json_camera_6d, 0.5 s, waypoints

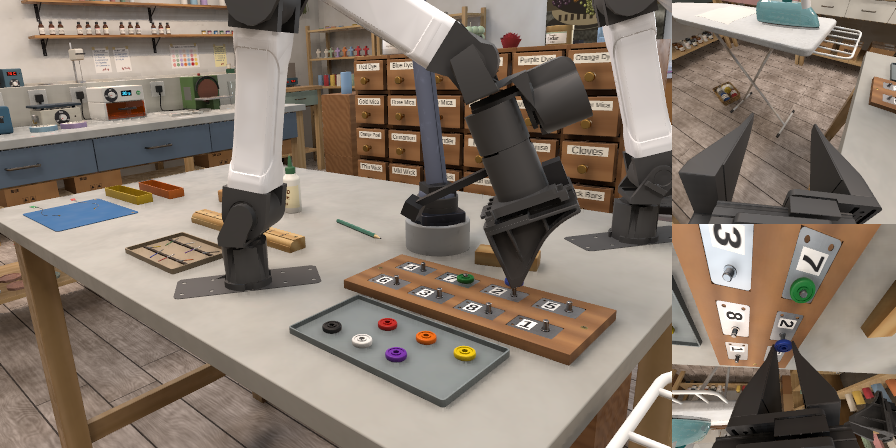R 210 60 642, 41 90 13, 32 -27 91, 21. L 557 -34 631, -22 66 -72, -91 13 40, 75. Camera 290, -5 -96 -29
{"right": {"position": [0.210, 0.060, 0.642], "rotation": [-0.855, 0.327, 0.403, 0.323, -0.274, 0.906], "gripper": 0.021}, "left": {"position": [0.557, -0.034, 0.631], "rotation": [-0.351, -0.743, -0.569, -0.910, 0.127, 0.395], "gripper": 0.075}}

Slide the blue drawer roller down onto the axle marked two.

{"right": {"position": [0.210, 0.064, 0.644], "rotation": [-0.858, 0.319, 0.402, 0.323, -0.273, 0.906], "gripper": 0.011}, "left": {"position": [0.557, -0.034, 0.631], "rotation": [-0.352, -0.743, -0.569, -0.910, 0.127, 0.395], "gripper": 0.075}}
